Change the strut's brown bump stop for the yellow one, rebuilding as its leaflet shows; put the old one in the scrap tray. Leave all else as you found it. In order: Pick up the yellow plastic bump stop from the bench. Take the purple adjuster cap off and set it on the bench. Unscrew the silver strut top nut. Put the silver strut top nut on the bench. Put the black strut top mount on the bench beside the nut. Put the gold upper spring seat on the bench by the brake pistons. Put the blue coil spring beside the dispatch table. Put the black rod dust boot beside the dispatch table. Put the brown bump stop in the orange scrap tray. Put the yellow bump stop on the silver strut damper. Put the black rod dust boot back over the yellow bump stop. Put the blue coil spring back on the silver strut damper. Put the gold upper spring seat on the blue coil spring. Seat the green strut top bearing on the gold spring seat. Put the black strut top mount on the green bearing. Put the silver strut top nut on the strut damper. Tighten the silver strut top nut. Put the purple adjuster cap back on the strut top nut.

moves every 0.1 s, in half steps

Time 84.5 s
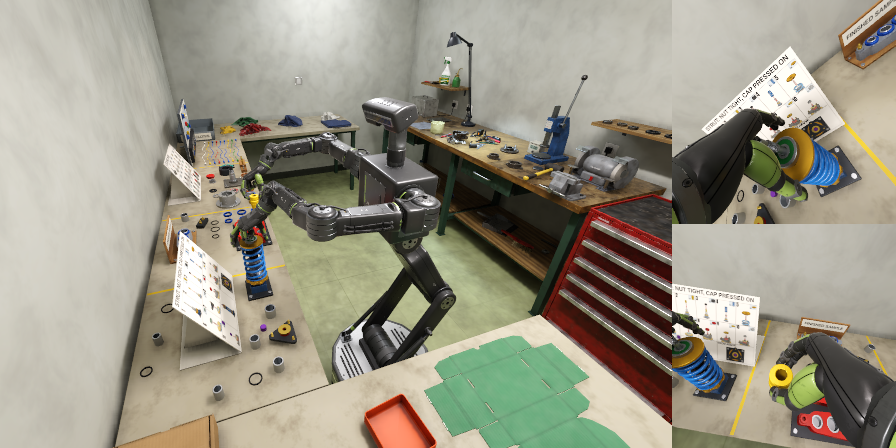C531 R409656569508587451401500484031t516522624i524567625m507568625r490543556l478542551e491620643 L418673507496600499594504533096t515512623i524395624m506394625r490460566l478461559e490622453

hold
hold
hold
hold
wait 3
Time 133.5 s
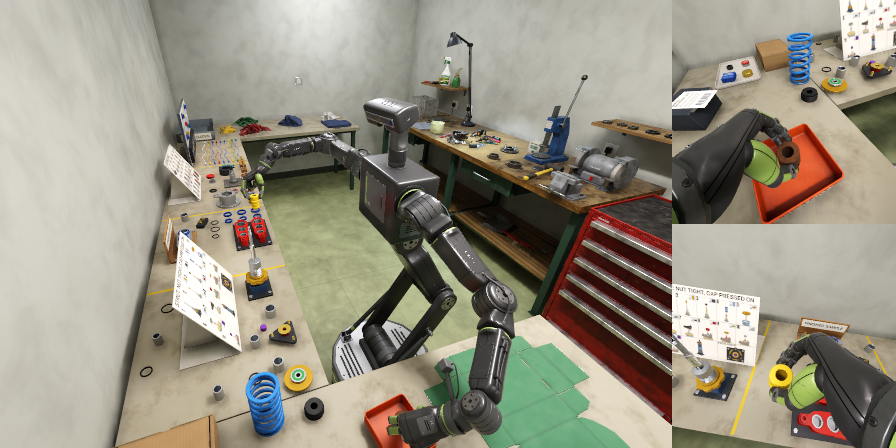C531 R410656568508587451401500484031t515521624i523567625m507568625r490543556l478542551e490621642 L540714361483587547594500533031t515480624i524434625m506433626r490457556l478458551e605657409

L499544503500500500500e467556515
L499526503e480532508
L500508500e491512504
hold
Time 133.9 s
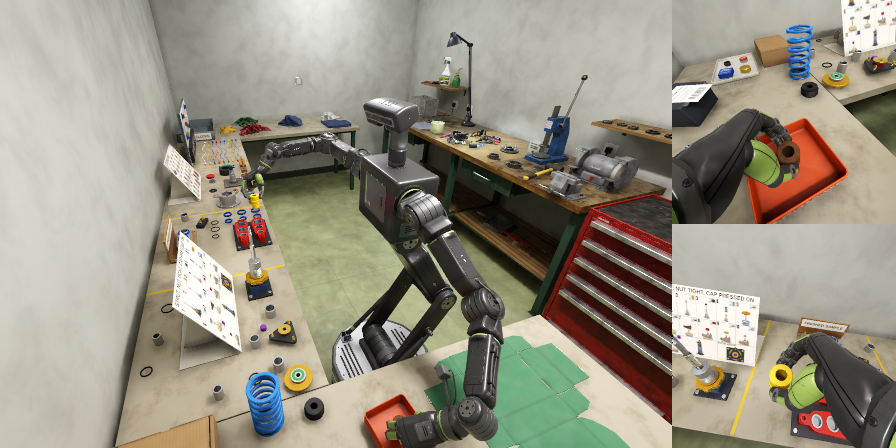C531 R410656569508587451401500484031t515521624i523567625m507568625r490543556l478542551e490621642 L539718361483587547594501533031t516480624i524434625m506434626r490457556l478458551e600665411

hold
Lt499479495m500509497
L502500499500500500500
hold
hold
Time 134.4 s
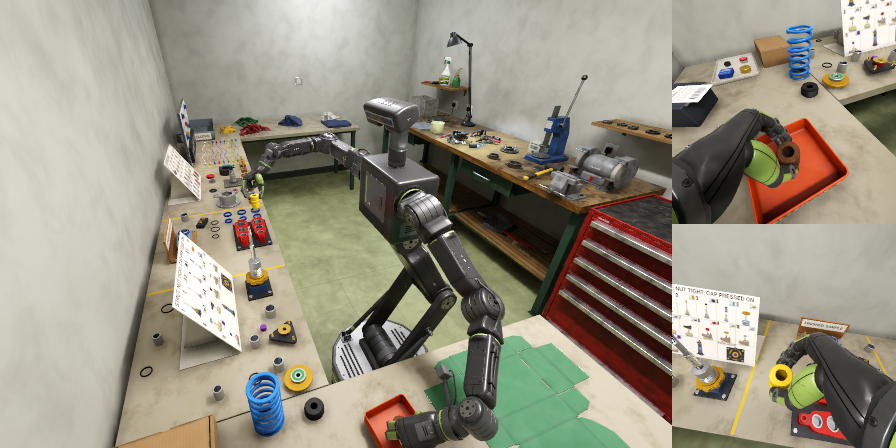C531 R410656569508587451401500484031t515521624i523567625m507568625r490543556l478542551e490621642 L539718361483587547594501533031t515480624i524434625m507434626r490457556l478458551e600665411

L500500500
R502496493 Lt500487497i499507498m500506498
R504490477500498500500 Lt500498500i500501500m500501500
R507480457500496500500 L502502499t500502500i500498500m500498500
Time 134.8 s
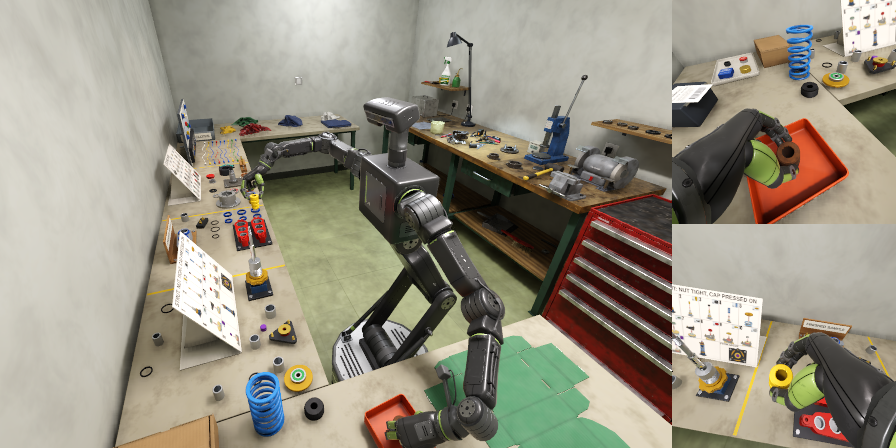C531 R410655565509587451401500483031t515521624i523567625m507568625r490543556l478542551e489620642 L539718361483587547594501533033t515481624i524433626m507433626r490457556l478458551e600665411

R509472434500496500500 L503504501t500503500i500496500m500496500
R510466416500494500500 L503504501t500507500i500490500m500489500r500501501l500501501
R510462406500492500500 Lt500518499i500478499m500477499r500501502l500500503
R511460403500494500500 L503490497t500519500i500476500m500476499r500502506l500501504
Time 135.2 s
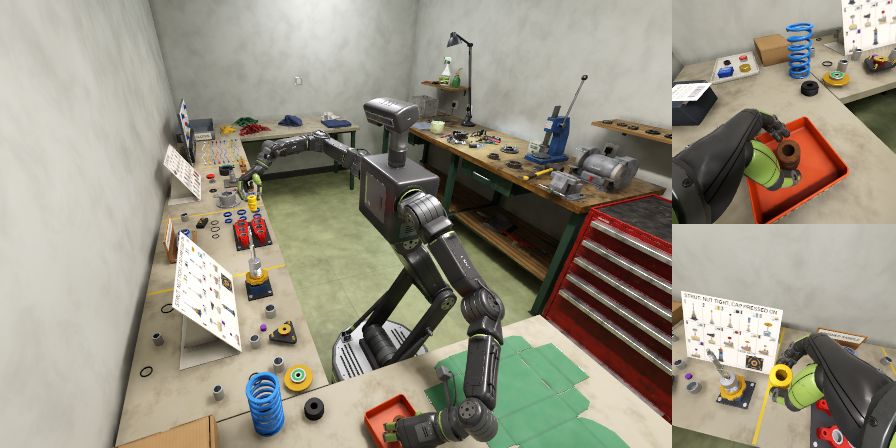C531 R412648546511587452402500478031t515521624i523567625m507568625r490543556l478542551e480616635 L539719361483587547594500533062t515493624i524417626m507416626r490458557l478459553e600666411

R515460406500494500500e451464453 L506470487t500512500i500484500m500484499r500501504l501503504
R515458406498492501500e453460447 L510448477r500503504l501502505
R513460407498492501500 L512432471r500502503
R513462407500494500500 L511420474t500499500r500501503
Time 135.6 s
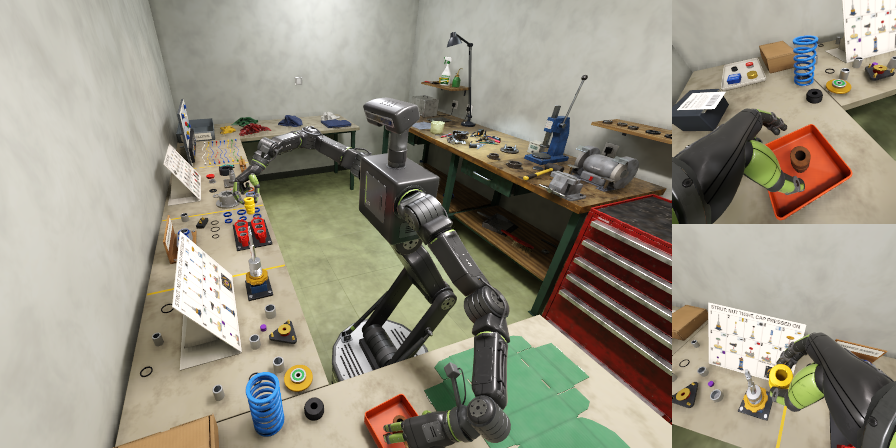C531 R415639525514587452404500473031t515521624i523567625m507568625r490543556l478542551e470608624 L541708356483587547594501533081t515501624i524406626m507405625r490461563l479461558e600661408

R513460409500494500500 L507410484l500500502
R511470418498494501500 L504404494
R509490436498494501500 L496398501r500499501e518450486
R507512458500494500500 L478410511r500499501e513450484
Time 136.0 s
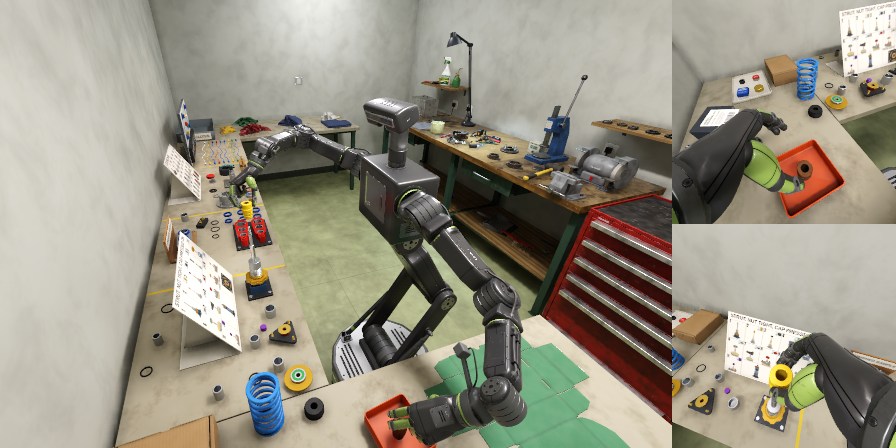C531 R418635508516587453405500468031t515521624i523567625m507568625r490543556l478542551e462603611 L541687354483587547594501533080t515501624i524406626m507405625r490460565l478461560e603651405

R502528484 L444450522r500499501e500460483
R500532500 L420492527r500500501e490462480
R500520504 L412526528r500500501e485450478
L422542524500500500500e474436472
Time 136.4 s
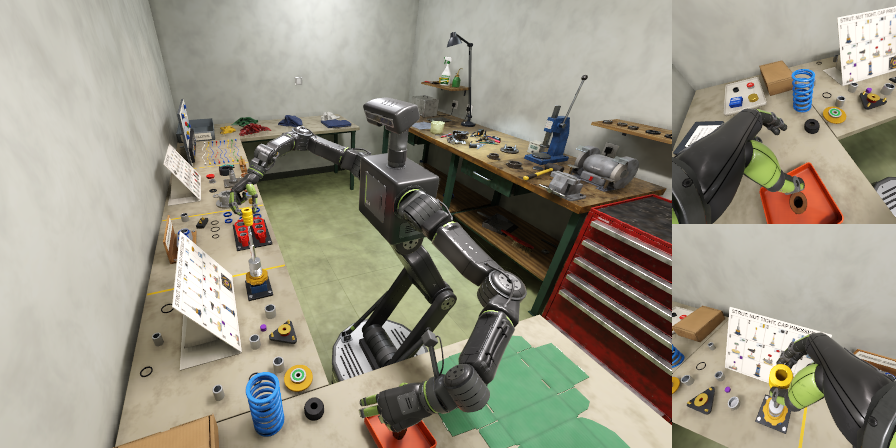C531 R417641507516587453405500467031t515521624i523567625m507568625r490543556l478542551e461605609 L523687359484587547595500532080t515500624i524406626m507405625r490460566l478461560e602642401

R503496503 L441538519e467428472
L456532515
L460528514
L460526514
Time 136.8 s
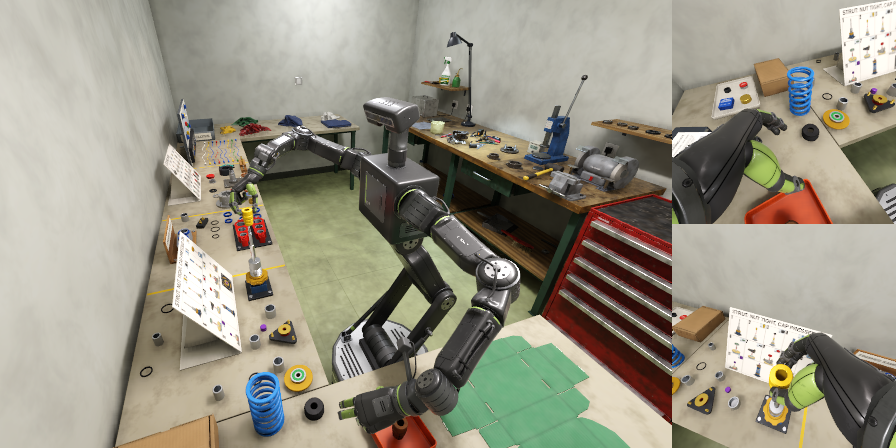C531 R418640506516587453405500467031t515521624i523567625m507568625r490543556l478542551e461604609 L513695362484587547595500532080t515500624i524406626m507405625r490460566l478461560e594627396

L460524514
L460524514
L460524514e457492489
Re499498498 L460524514e465510492
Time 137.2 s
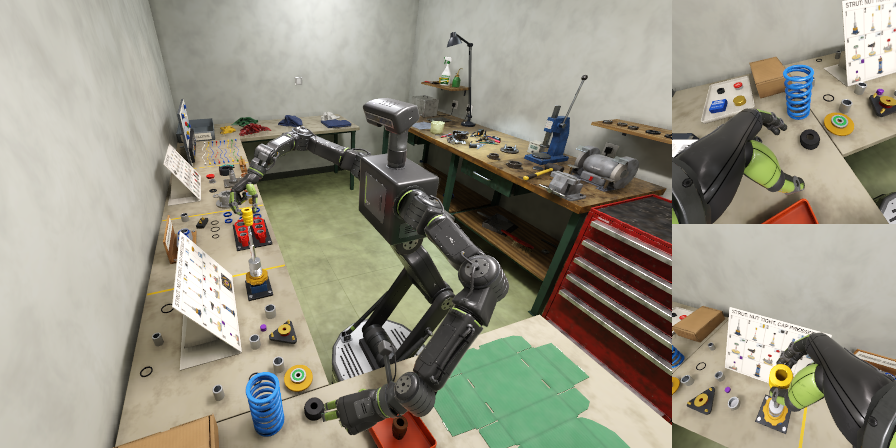C531 R417641507516587453405500467031t515521624i523567625m507568625r490543556l478542551e461605609 L503701364484587547595500532080t515500624i524406626m507405625r490460566l478461560e583623393

Re499496498 L455526516e464522495
L445534519e454528497
L446540521e454530499
L445542524e452532499
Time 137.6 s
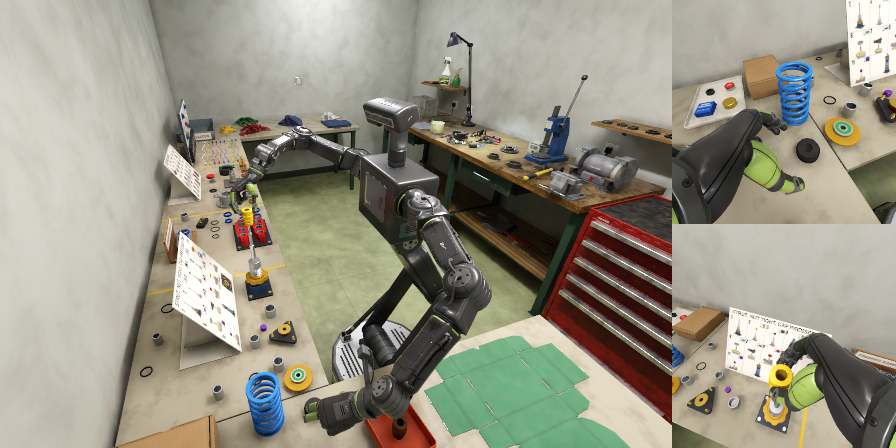C531 R418640507516587453405500467031t515521624i523567625m507568625r490543556l478542551e461604609 L492709368484587547595500533080t515500624i524406626m507405625r490460566l478461560e574629392

L451548528e456536502
L468546528e472534505
L485536523e484526504
L495518515e493516503
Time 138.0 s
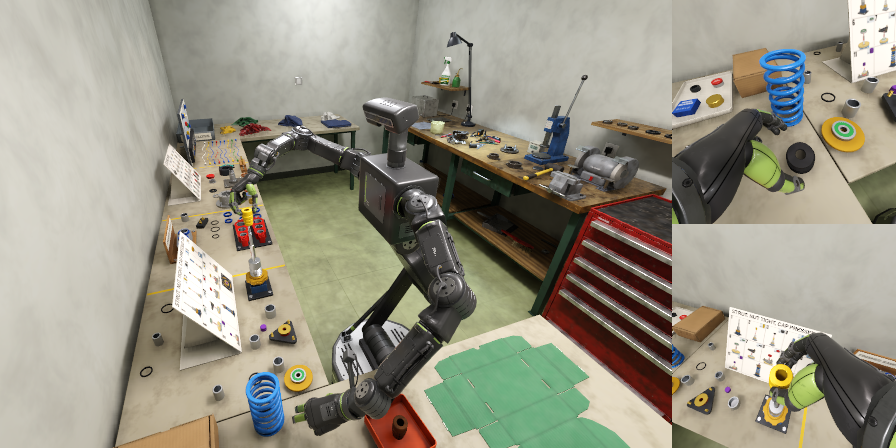C531 R418640507516587453405500467031t515521624i523567625m507568625r490543556l478542551e461604609 L485719373484587547595500533080t515501624i524406626m507405625r490460566l478461560e567636392

L500502504
hold
hold
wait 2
R500498504
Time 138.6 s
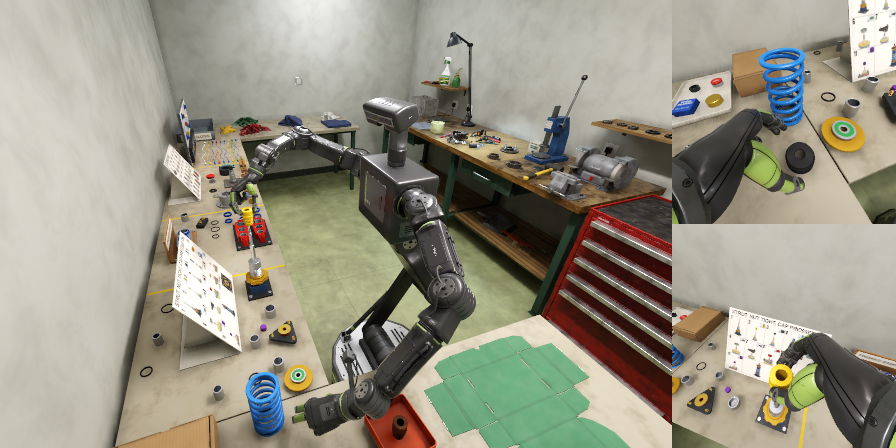C531 R418640507516587453405500467031t515521624i523567625m507568625r490543556l478542551e461604609 L485719373484587547594500533080t515501624i524406626m507405625r490460566l478461560e567636392

R500498506 L501494504
hold
R501498504
hold
hold
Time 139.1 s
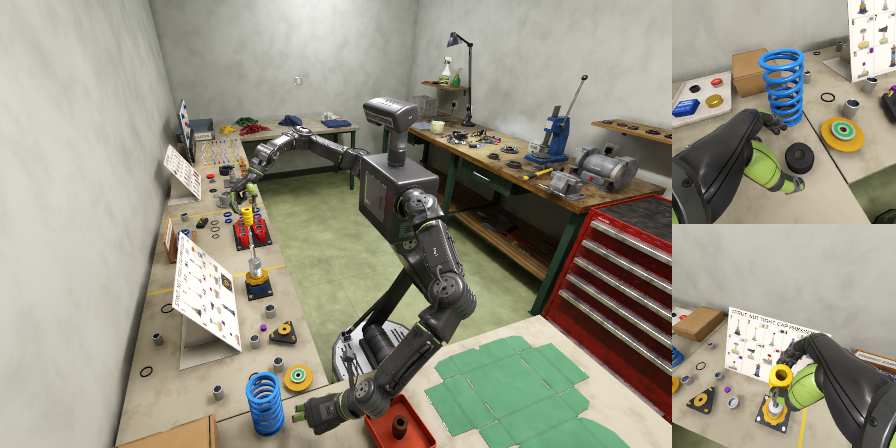C531 R417641507516587453405500467031t515521624i523567625m507568625r490543556l478542551e461604609 L485718373484587547594500533080t515501624i524406626m507405625r490460566l478461560e567636392

R501510504504500500500
R501524504510500503500
R501536504
R501540504
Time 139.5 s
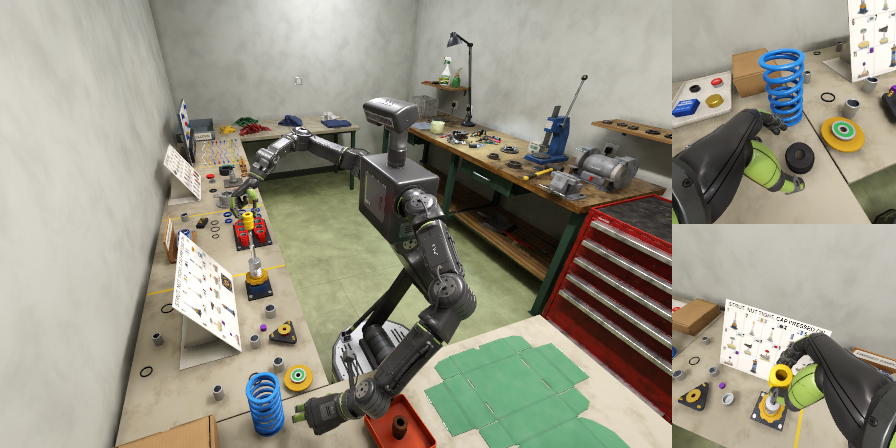C531 R417647507515589457405501467031t515521624i523567625m507568625r490543556l478542551e460605608 L485719373484587547594500533080t515501624i524406626m507405625r490460566l478461560e567636392

R501550504
R501558504t500521495i499490497m499491497
R501564504
R501564502e494522496
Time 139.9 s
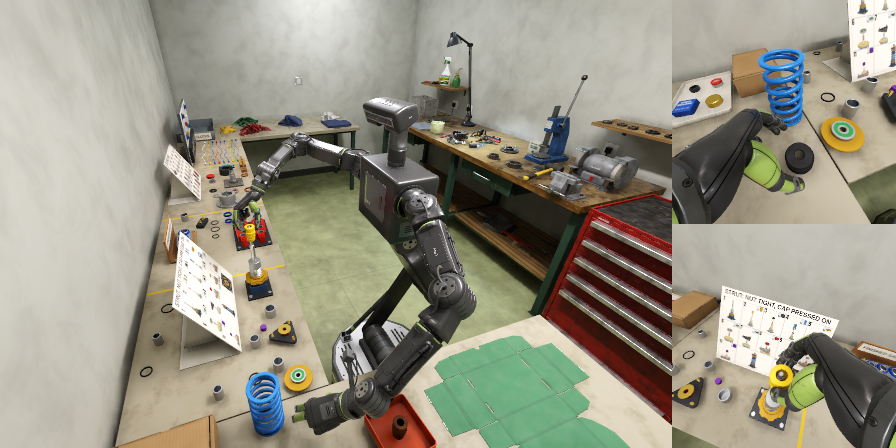C531 R417660507515589457406501467031t514521624i523567625m506568625r490543556l478542551e459611609 L485719373484587547594500533080t515501624i524406626m507405625r490460566l478461560e567636392

R501564502e493524494
R501564504e493526494
R501564504
R501562504
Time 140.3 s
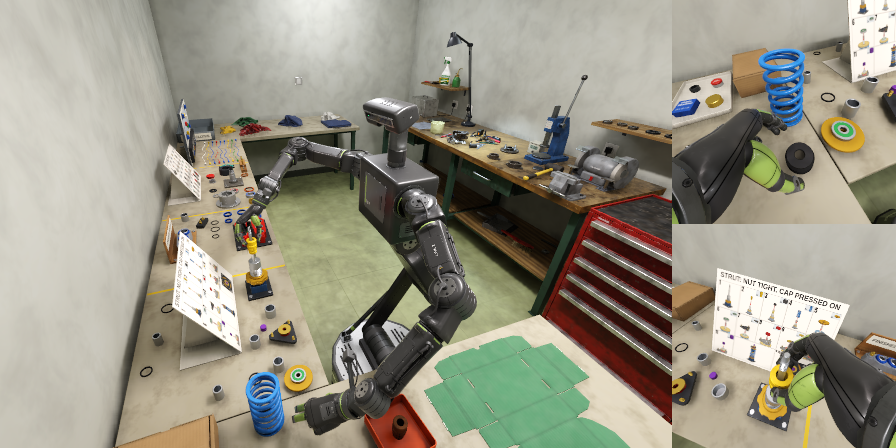C531 R417675507515589457406501467031t514522624i524567625m506568625r490543556l478542551e458616608 L485719373484587547594500533080t515501624i524406626m507405625r490460566l478461560e568636392

R501552504t503521495
R501538504
R501518504
hold
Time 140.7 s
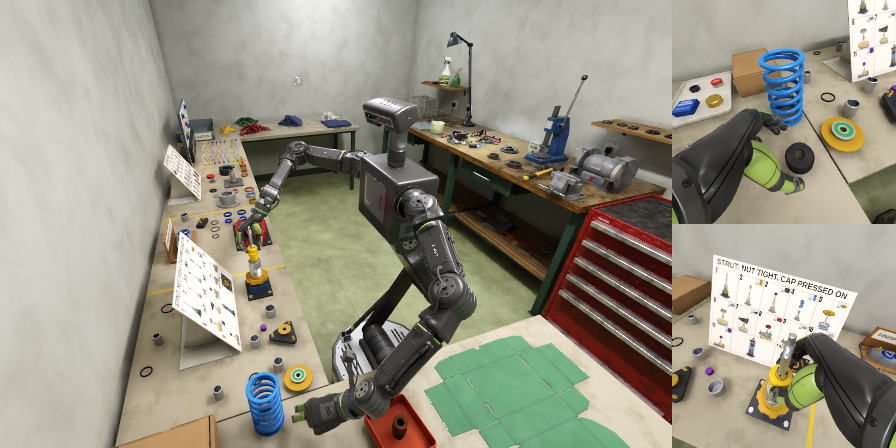C531 R417682507515589457406501467031t515522624i524567625m506568625r490543556l478542551e457620607 L485719373484587547594500533080t515501624i524406626m507405625r490460566l478461560e568636392

hold
Rt501516497i499492498m500493498 L499512509t500495500i500504500m500505500
Rt500505499i500497499m500498499 L494528517
Rt500499500i500501500m500501500 L494532522m500505500
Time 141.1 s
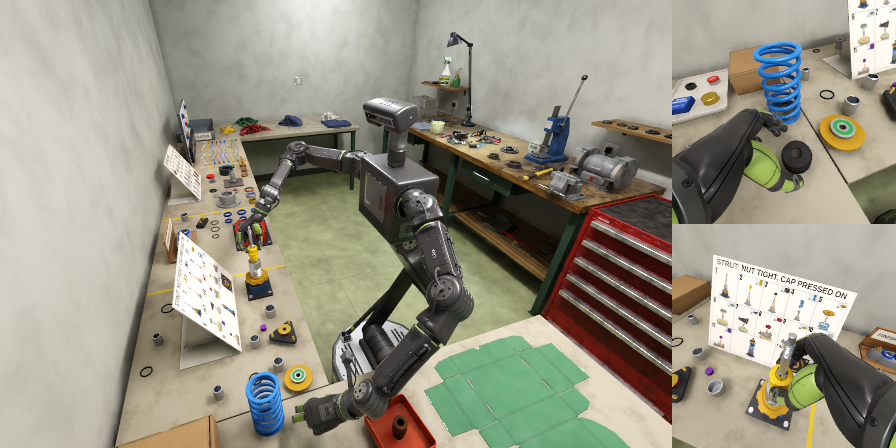C531 R417682507515589458406501467032t515521624i524568625m506569625r490543556l478542551e457621607 L484723375484587547594500533072t515496624i524409626m507409625r490460566l478461560e567638392

Rt500497500i500503500m500503500 L495530521t500496500i500504500m500505500
Rt500495500i500505500m500505500 L496524517t500496500m500505500
R501494504t500484500i500519500m500518500r500498504l501498502 L496516512t500496500i500504500m500505500
R498478512t500475500i500528500m500527500r500499504l501497503 L498508507t500496500i500504500m500505500
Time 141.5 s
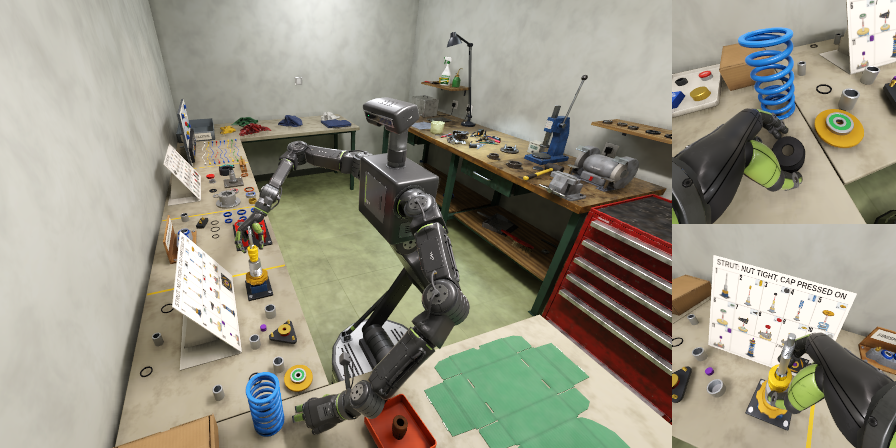C531 R417681508515589458406501467056t515510625i524581626m506581626r490542558l478540552e457620607 L483728378484587547595500533063t515492624i524414626m507415625r490460566l478461560e565642393

R495458521t500473498i500530498m500530499r500498507l500498505 Lt500496500i500504500m500505500
R494440533t500482498i500519498m500520499l500499504 Lt500496500i500504500m500505500
R495432543503500501500r500500504 L503496503t500496500i500504500m500505500
R502428549507502502500r500500502l501500502 Lt500496500i500505500m500505500
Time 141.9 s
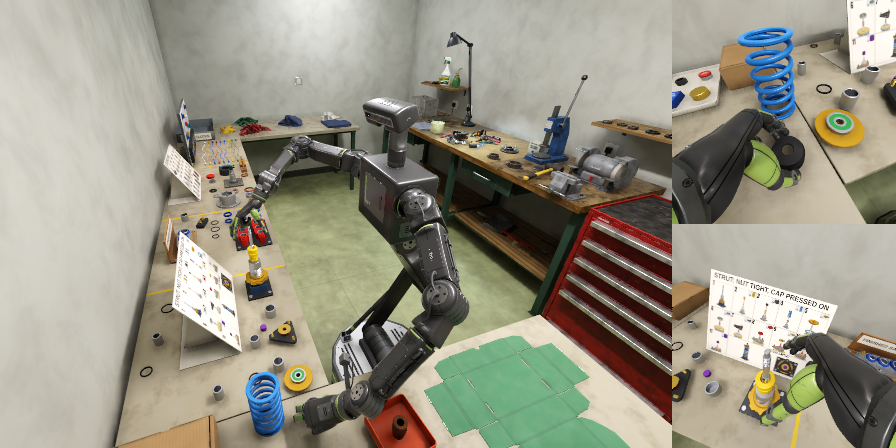C531 R416668515515590459405500468096t515487623i524606624m506606625r490541564l478539557e461615613 L483728378484587547594500533053t515488625i524419626m507421625r490460566l478461560e565642393

R510430554509504501500r500500502l501500502e525466531 Lt500496500i500505500m500502500
R517430560512504502500r500500502e532466537 Lt500501500i500505500m500499500
R521428565514504503500r500500502l500500502 Li500502500m500499500
R522426567514504503500 Lt500492499i499503499m500505499r500500499l501500499
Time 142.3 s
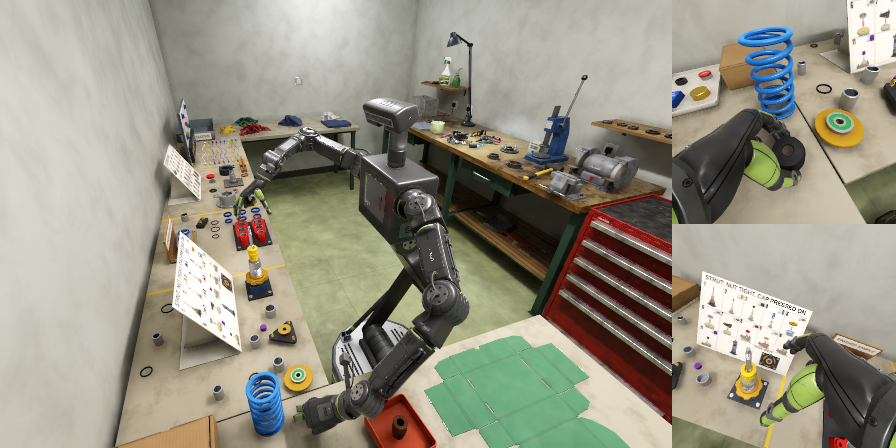C531 R419653528511593466404501471096t515487623i524606624m506606625r490541566l479539559e468609621 L483728378484587547594500533053t515489625i524422626m507421625r490460566l478461560e565642393

R522424567515504505500 Lt501483498i499506499m499509498r500500497l501500497
R522426567517506504500 Lt501477497i499509499m499510498
R520426567516506502500 Lt501479497r500500497l501500497
R520426567516506502500 Lt501479496i499511498m500511497r500500497l501500497
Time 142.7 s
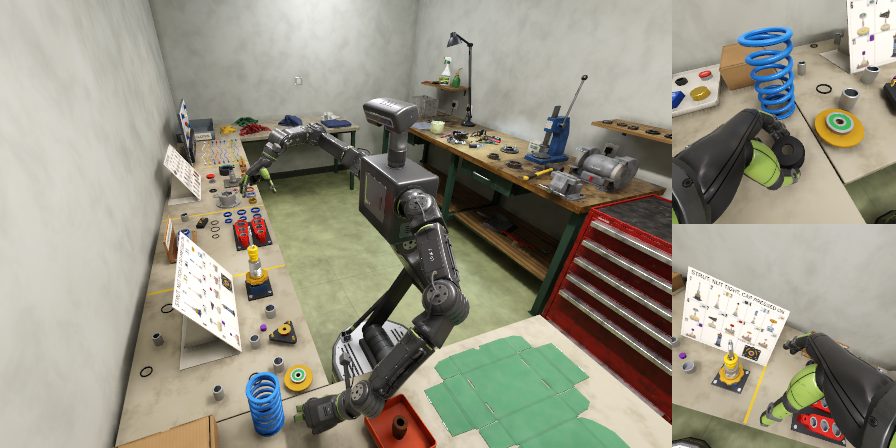C531 R423637543507597477403501476096t515487623i524606624m506606625r490541566l478539560e475605628 L483728378484587547594500533049t515486624i524422626m506422625r490460562l479461556e565642393

R522426567515506505500 Lr500500497
R522426567515504505500e526484518 Lr500500497l500500498
R520426567516504502500e522482513 Lt501479497m500511498r500500497l500500498
R520424567516506502500e519482510
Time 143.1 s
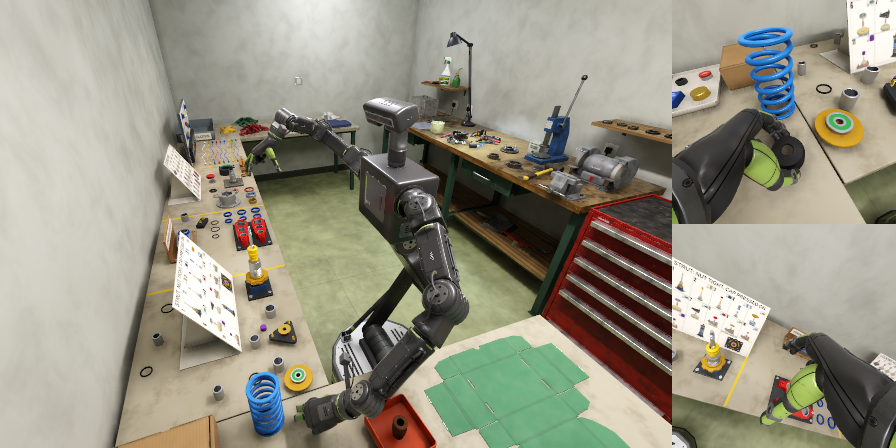C531 R428621558504599487402501479096t515487623i524606624m506606625r490541566l478539560e481602633 L483728378484587547594500533048t515487624i524423625m506423625r491460559l479461553e565642393

R522426567514506503500e518484508 Lr500499498l500499498
R520428563514506503500
R519434559514506503500
R516446547512504504500 Li499510499r499499499l500499499
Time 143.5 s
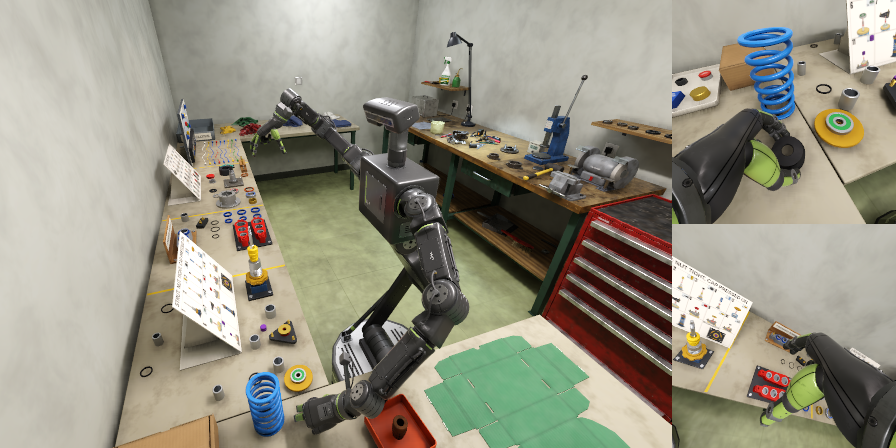C531 R432606572500600497401500484096t515487623i524606624m506606625r490541566l478539560e485599634 L483728378484587547594500533049t515487624i524423625m506423625r491460557l479460552e565642393

R511460534510504503500
R507478519504502500500
R503492507 Lr500498499l500499499
hold
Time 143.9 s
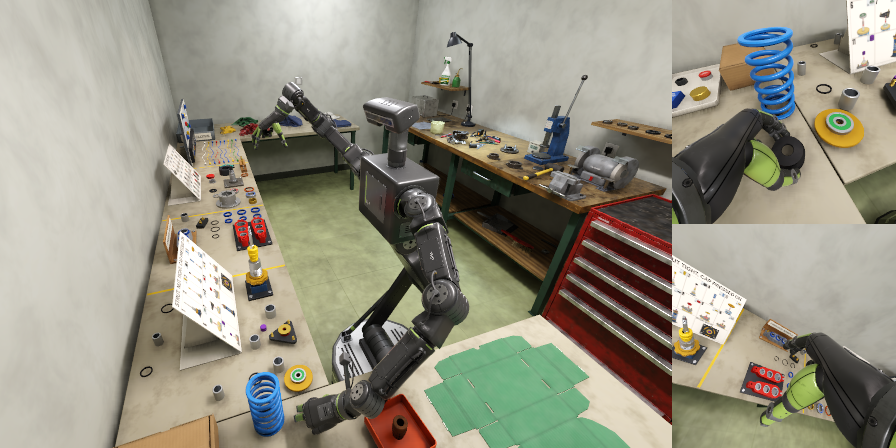C531 R432602575500600500401500485096t515487623i524606624m506606625r490541566l478539560e485598634 L483728378484587547594500533049t515487624i524423625m506423625r490458556l478459551e565642393

hold
R503500501
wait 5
L503496501
L501480502
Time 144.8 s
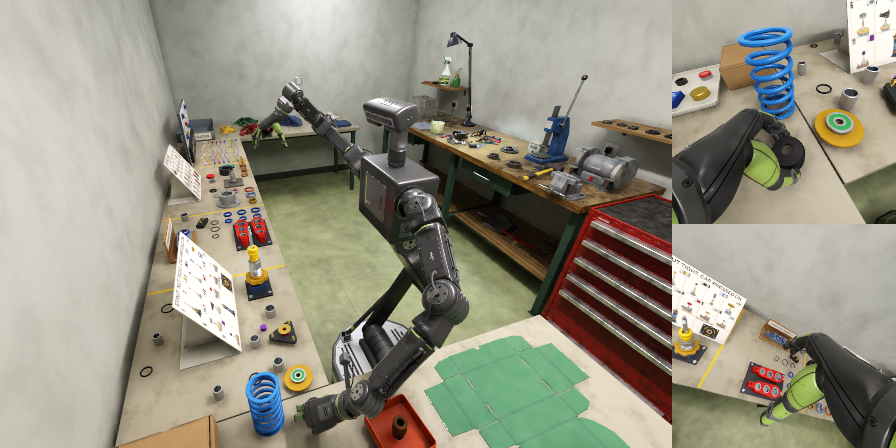C531 R432602575500600500401500485096t515487623i524606624m506606625r490541566l478539560e485598634 L483728378484587547594500533049t515487624i524423625m506423625r490457556l478458551e565642393

L500458504e522484496
L494438517e535478495
L485428534e533472496
L474432555e522470496
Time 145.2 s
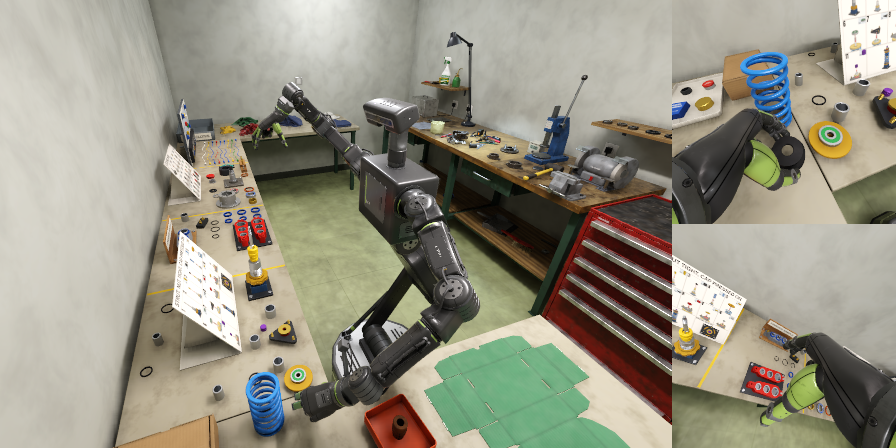C531 R433602575500600500401500485096t515487623i524606624m506606625r490541566l478539560e485598634 L481716382484587547594500533049t515487624i524423625m506423625r490457556l478458551e571637392

L467442573
L460448584
L459448583
L460448584
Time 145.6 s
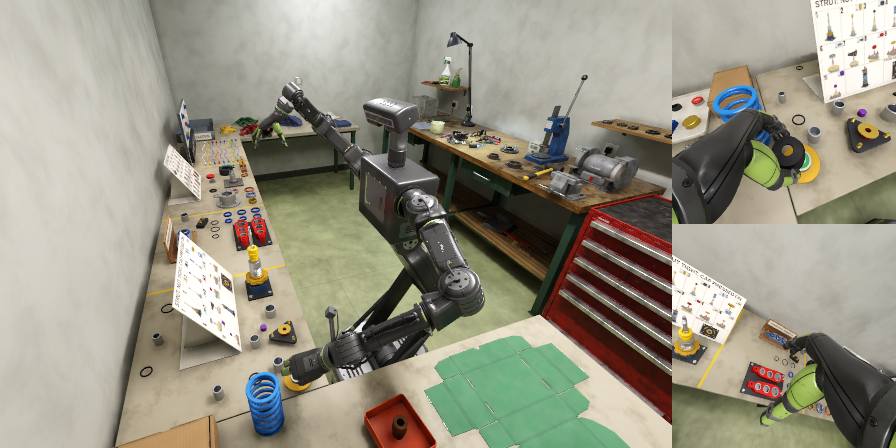C531 R432602575500600500401500485096t515487623i524606624m506606625r490541566l478539560e485598634 L472704399483587547595501533049t515487624i524423625m506423625r490457556l478458551e572632392

L462450584t500478496
L462450584499498498500
L460448584e459476499
L459448583
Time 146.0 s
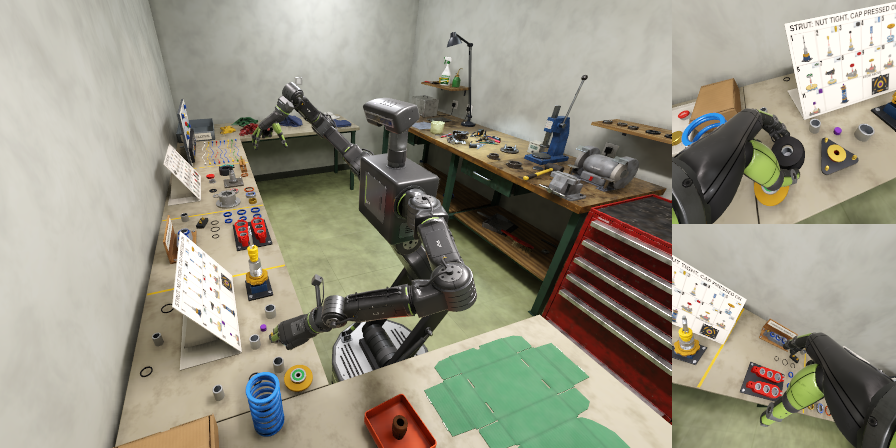C531 R432602575500600500401500485096t515487623i524606624m506606625r490541566l478539560e485598634 L463693417484587547595500533048t514487624i524423625m506423625r490457556l478458551e565627391

L461450582
L460448584
L459448583
L460448584
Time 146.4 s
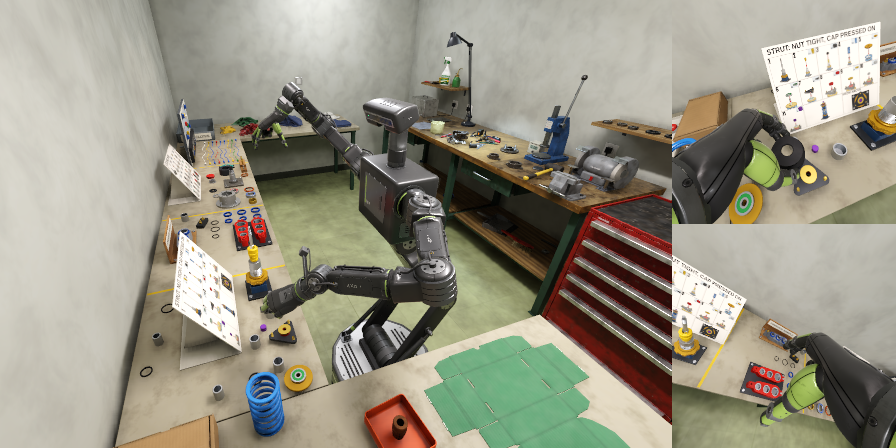C531 R432602575500600500401500485096t515487623i524606624m506606625r490541566l478539560e485598634 L454683436484587547595500533048t514487624i524423625m506423625r490457556l478458551e554624392

L462448584501500502500e437484514
L461446582e431480521
L461448582e427476527
L460450584
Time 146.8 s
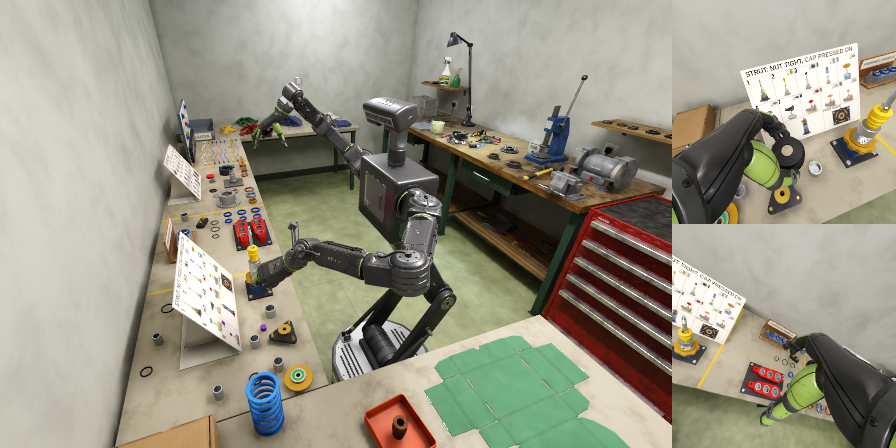C531 R432603575500600500401500485096t515487623i524606624m506606625r490541566l478539560e485598634 L445672454484587547595500532048t514486624i524423625m506423625r490457556l478458551e539620396

L462448584
L462448584
L461448582
L462448584e433464552
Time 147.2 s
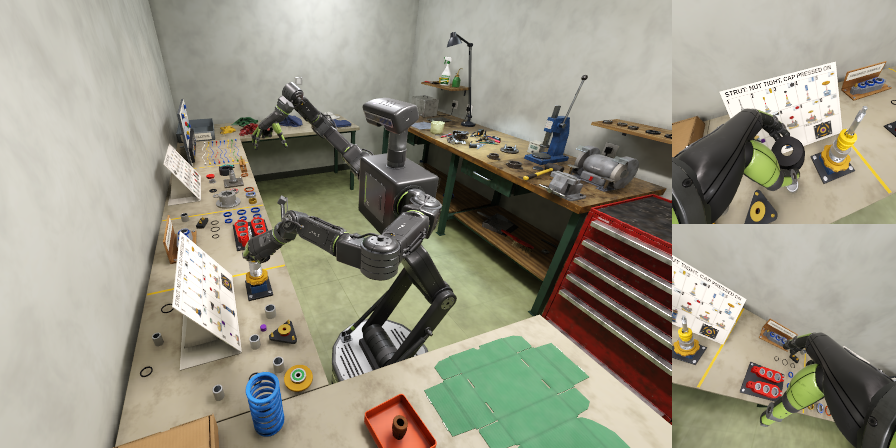C531 R432603575500600500401500485096t515487623i524606624m506606625r490541566l478539560e485598634 L435660473484587547595500532048t514486624i524423625m506423625r490457556l478458551e523615405

L463448581500498500500e435466558
L463446581e437472564
L463448581e441474568
L463450581e448472570
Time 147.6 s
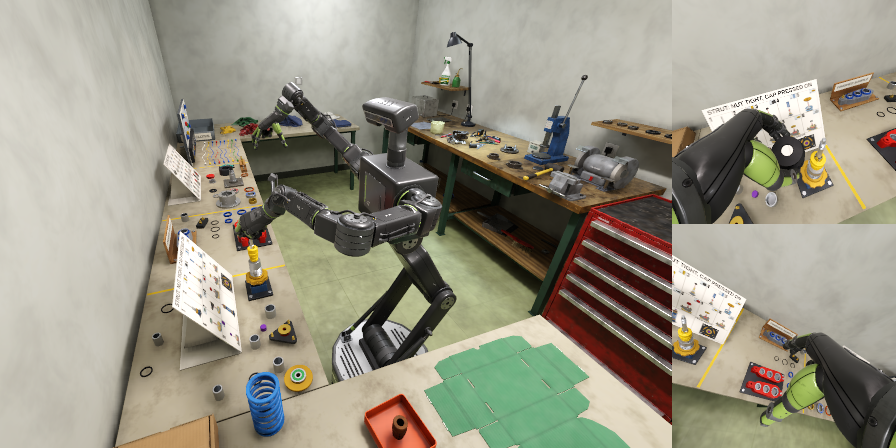C531 R432603576500600500401500485096t515487623i524606624m506606625r490541566l478539560e486598634 L426649491484587547594499533048t514486624i524423625m506423625r490457556l478458551e509608419

L465454576e453474572
L473472562t502479497m500511497
L481496544
L492520523501500502500
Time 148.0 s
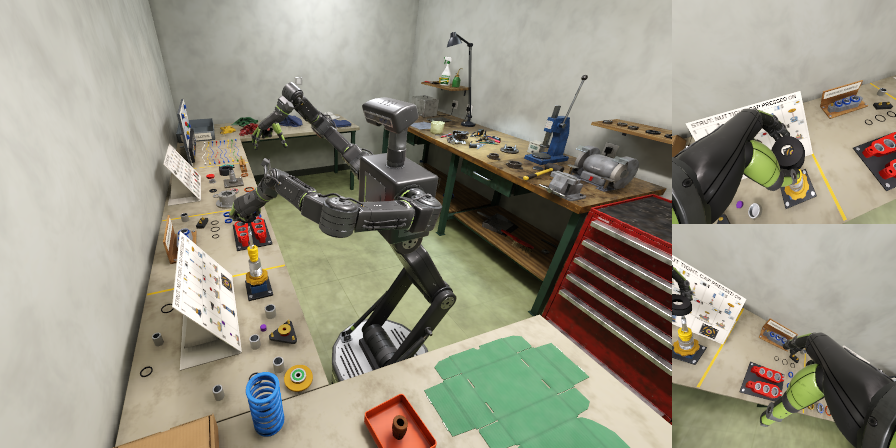C531 R432603576500600500401500485096t515487623i524606624m506606625r490541566l478539560e485598634 L419644506484587547594499533048t515487624i524423625m506423625r490457556l478458551e501605432

L500532504
L503522497
L503508497
hold
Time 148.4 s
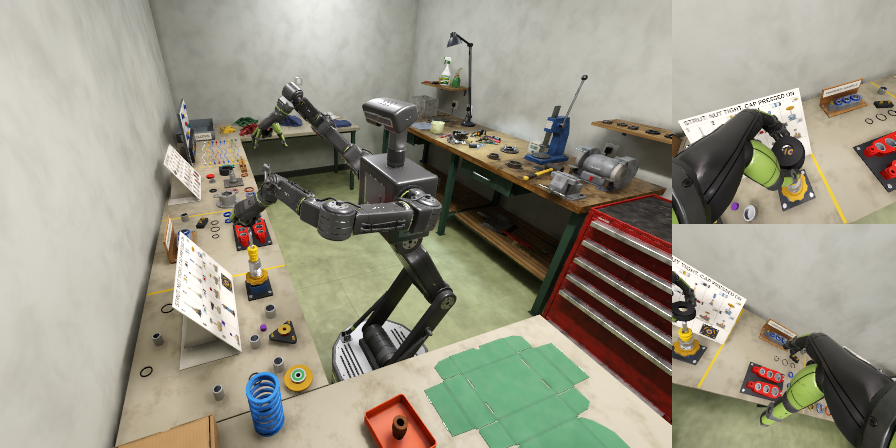C531 R432603575500600500401500485096t515487623i524606624m506606625r490541566l478539560e485598634 L418649506484587547594500533048t515487624i524423625m506423625r490457556l478458551e500608432

hold
hold
hold
L503496497
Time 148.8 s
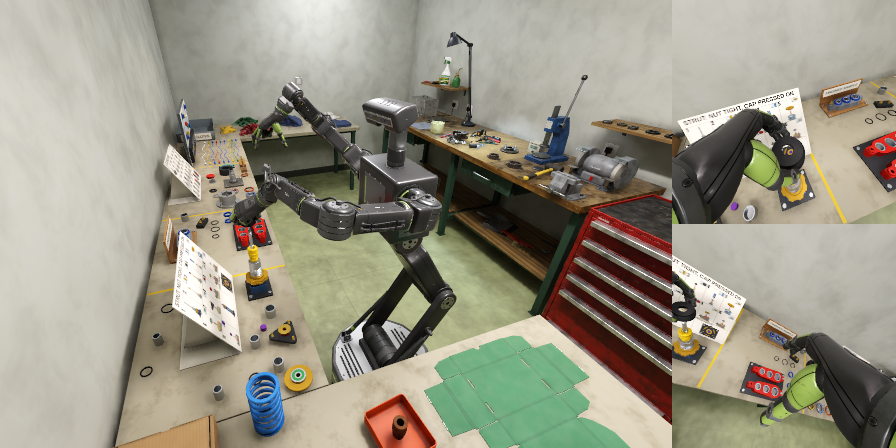C531 R432603576500600500401500485096t515487623i524606624m506606625r490541566l478539560e485598634 L418649506484587547594500533048t515487624i524423625m506423625r490457556l478458551e500608432

L504496494
hold
L504498499
hold
hold
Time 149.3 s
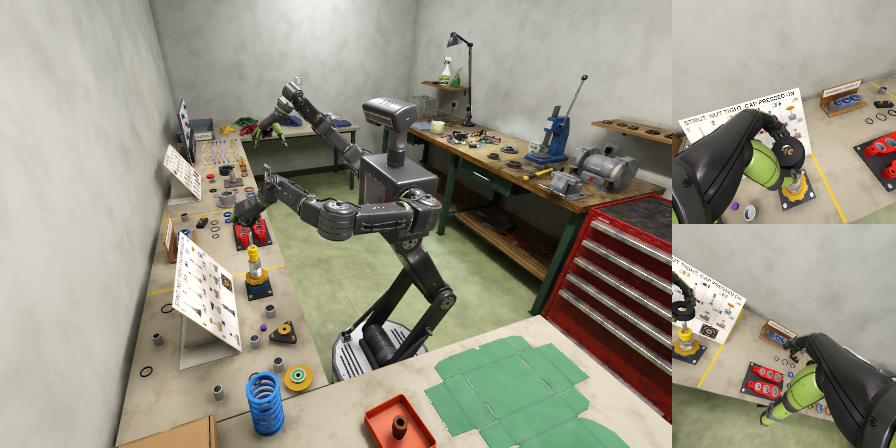C531 R432603576500600500401500485096t515487623i524606624m506606625r490541566l478539560e485598634 L418649506484587547594500533048t515487624i524423625m506423625r490457556l478458551e500608432

L504510500
L504524500
L502534499
L502538499e496516501
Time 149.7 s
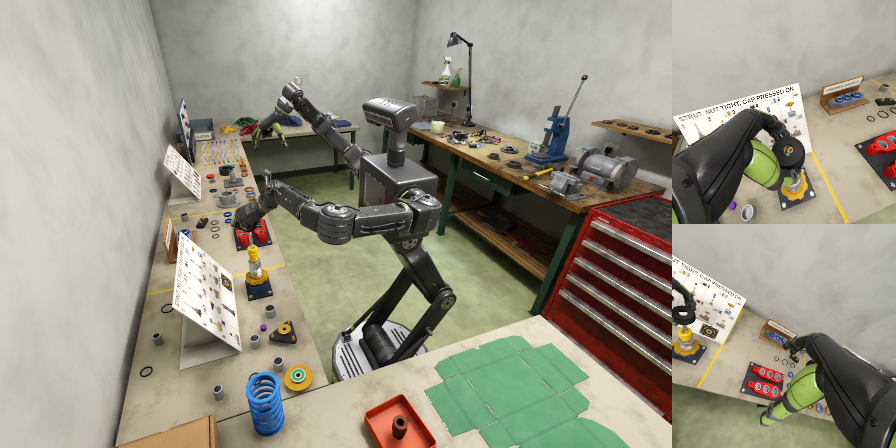C531 R432603576500600500401500485096t515487623i524606624m506606625r490541566l478539560e485598634 L418655506484587547594500533048t515487624i524423625m506423625r490457556l478458551e499611432

L504546499e496518501
L504556499
L504562499
L502560499
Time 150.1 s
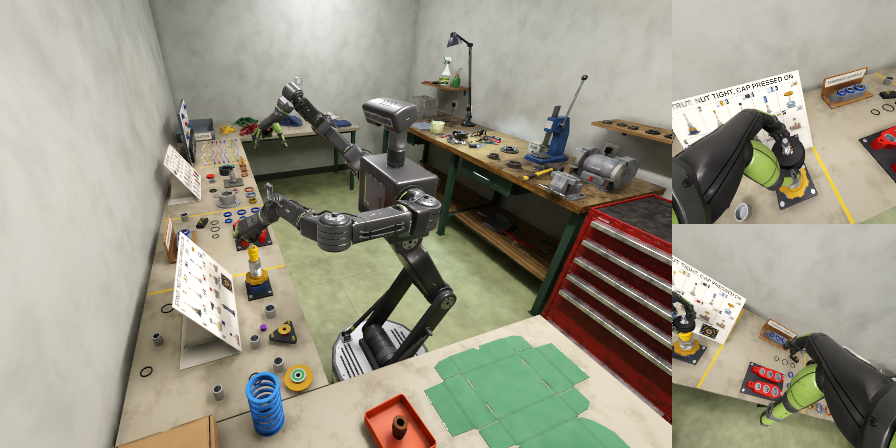C531 R432603576500600500401500485096t515487623i524606624m506606625r490541566l478539560e485598634 L418668506484587547594500533048t515487624i524423625m506423625r490457556l478458551e498617432

L502560499
L504558499e497532503
L504548499e494522507
L501534497e498522505
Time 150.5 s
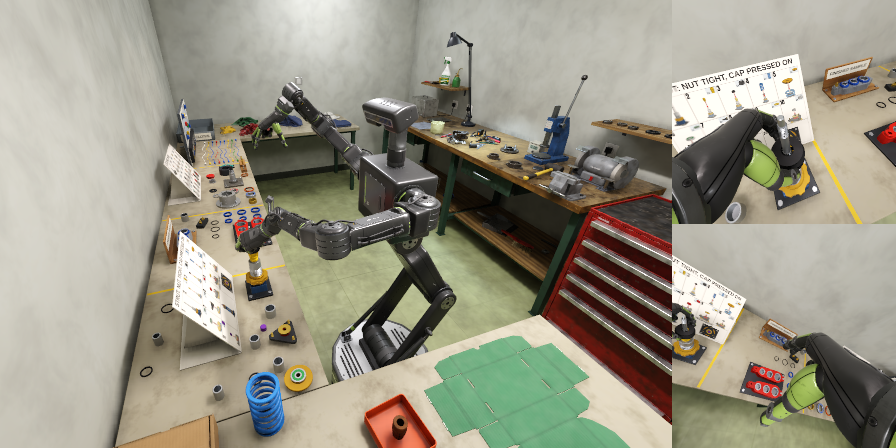C531 R432603575500600500401500485096t515487623i524606624m506606625r490541566l478539560e485598634 L418680506484587547594500533048t515487624i524423625m506423625r490457556l478458551e498623432

L504520499e499516503
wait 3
Lt501489499i499505499m500506499
Lt500499500i500500501m500501500
Lt500502500i500498500m500498500
Lt500504500i500496500m500496500
